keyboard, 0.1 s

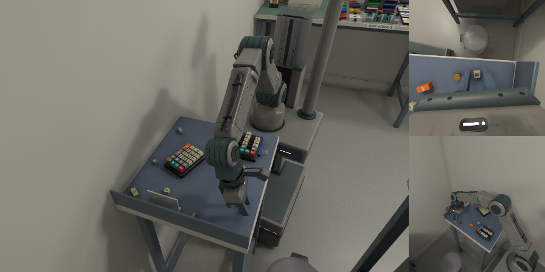R 92 683 455, 31 95 -6, -22 1 -98, 27. Base. Camera 1563, -3 66 75, 100 4 0

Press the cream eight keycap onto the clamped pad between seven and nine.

-
